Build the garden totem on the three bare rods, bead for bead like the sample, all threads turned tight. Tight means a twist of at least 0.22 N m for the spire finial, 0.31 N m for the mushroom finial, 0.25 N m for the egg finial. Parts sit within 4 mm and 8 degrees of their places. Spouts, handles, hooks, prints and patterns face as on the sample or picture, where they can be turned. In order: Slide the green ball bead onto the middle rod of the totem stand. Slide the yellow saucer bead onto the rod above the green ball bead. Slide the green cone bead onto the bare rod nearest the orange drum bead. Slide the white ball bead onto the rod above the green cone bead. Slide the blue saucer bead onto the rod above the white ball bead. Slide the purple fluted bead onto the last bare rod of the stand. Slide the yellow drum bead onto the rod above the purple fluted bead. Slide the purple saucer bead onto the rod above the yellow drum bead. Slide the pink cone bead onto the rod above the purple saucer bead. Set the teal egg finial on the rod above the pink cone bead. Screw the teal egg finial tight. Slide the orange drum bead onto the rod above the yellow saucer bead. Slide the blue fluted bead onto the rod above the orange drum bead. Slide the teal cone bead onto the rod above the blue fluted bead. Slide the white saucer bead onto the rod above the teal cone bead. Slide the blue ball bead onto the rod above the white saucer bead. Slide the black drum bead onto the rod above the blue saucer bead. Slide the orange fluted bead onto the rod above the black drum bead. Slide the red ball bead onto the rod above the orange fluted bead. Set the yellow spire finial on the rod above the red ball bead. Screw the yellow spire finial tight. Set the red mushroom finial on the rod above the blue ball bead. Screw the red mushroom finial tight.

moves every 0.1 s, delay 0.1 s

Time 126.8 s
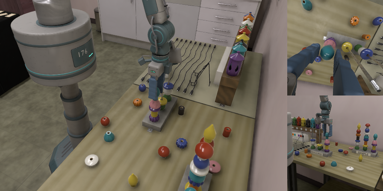C538 R518639433500600499538500593044e479491455

R489500501500445500500
R489499499500445500500
R489498497500446500500
R490498495500446501500
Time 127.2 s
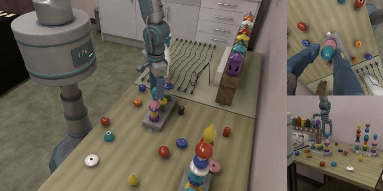C538 R514639433500600500458501591044e478489454

R492499494500446501500
R494499493500446500500
R495499492500446500500
R496499490500445500500
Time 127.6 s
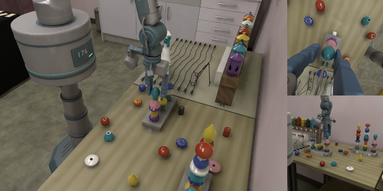C538 R511639430500600500405500532044e476489452

R499499490500445500500
R501499491499447500500
R502499493499455500500
R502499496500465500460
